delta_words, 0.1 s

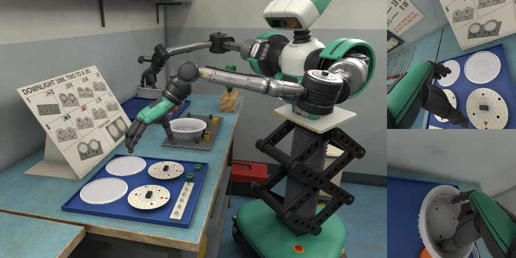R -224 351 1447, -1 100 0, -63 -1 77, 56, tips 10 1 125, 21 101 124, 6 44 74, -10 40 66, -21 39 59. L -114 329 737, 0 100 0, 97 -1 26, 96, tips 15 12 123, 21 -106 124, 4 -106 125, -13 -107 122, -28 -104 102. Base. Camera 1229, 0 36 93, 100 0 0

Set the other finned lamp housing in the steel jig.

R right 15 up 1 near 15 cw 9 tipright 1 open 18t499488498i501513496m500500500r500500500l500500500 L right 0 B500500500
